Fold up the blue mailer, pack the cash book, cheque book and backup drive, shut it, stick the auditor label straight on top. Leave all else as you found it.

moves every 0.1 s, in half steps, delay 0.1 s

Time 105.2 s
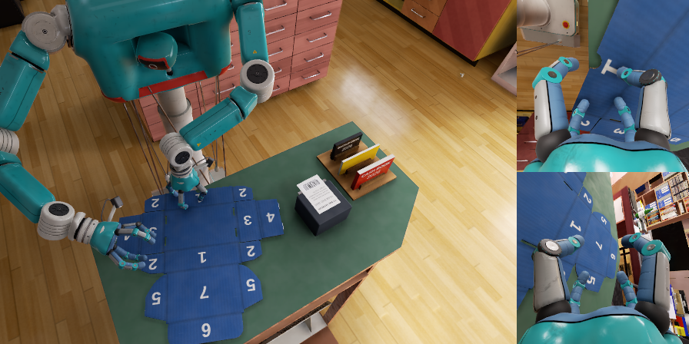C554 R430700336590540484491481402069t500458623i542500623m500541623r459500623e329667394 L445727393499600498598500481063t500534623i552500624m500458622r466500623e497656442

Lt500481493i468500493m500530492r528500489
Lt500470486i458500484m500545480r539500478
Lt500481492i470500488m500539484r524500487
Lt500494500i492500498m500513497r506500500
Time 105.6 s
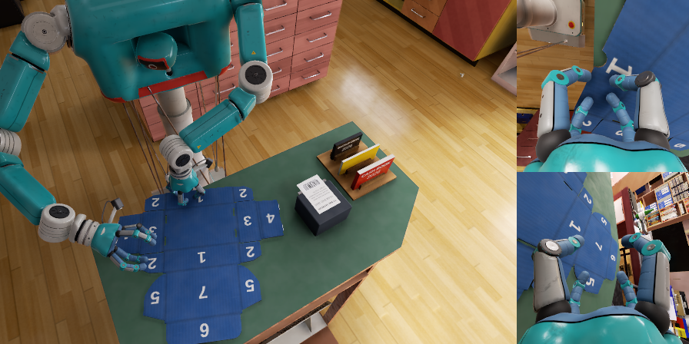C554 R430701336591540484491481402069t500458623i542500623m500541623r459500623e330667394 L444728394499600500598501481023t500516616i524500619m500480616r490500613e496657442

L501500502t500503507i509500506m500495507r493500510
Lt500506507i513500506m500492507r490500510
R498500501 L501504502500500500500t500521510i512500507m500483509r476500511
Lt500532508i517500504m500473507r472500507
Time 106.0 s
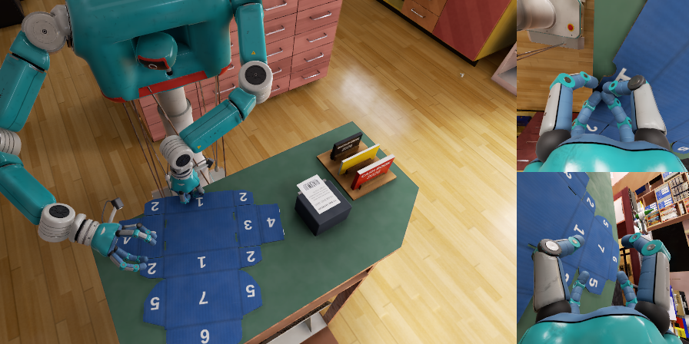C554 R430700336590540484491481402069t500458623i542500623m500541623r459500623e330667394 L445729394500600500598500481007t500509616i520500619m500489616r493500616e496657442

Lt500536507i517500504m500469507r470500506
Lt500533505i512500502m500470505r473500504
Lt500527502i503500500m500474503r477500502
L507514502t500525501i502500500m500474502r479500501
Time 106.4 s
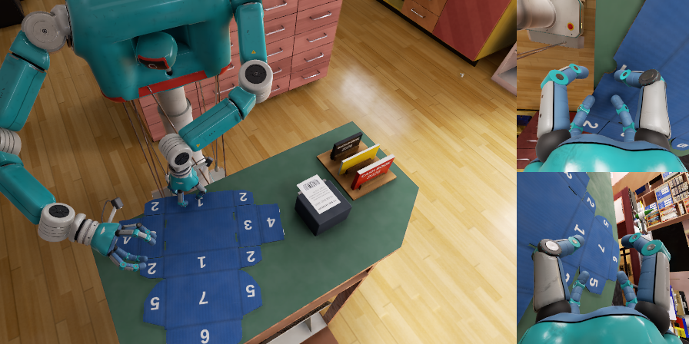C554 R430701336590540484491481402069t500458623i542500623m500541623r459500623e330667394 L444727394500600499598500481049t500533622i536500624m500471621r470500622e497656442

L505500502t500528498i509500500m500466499r474500499e506494498
L503482501503496501500t500522496i512500500m500463497r474500498
L511474490504484505500t500497500m500476497r488500499
L524472479503472509500t500486502m500505501r505500501
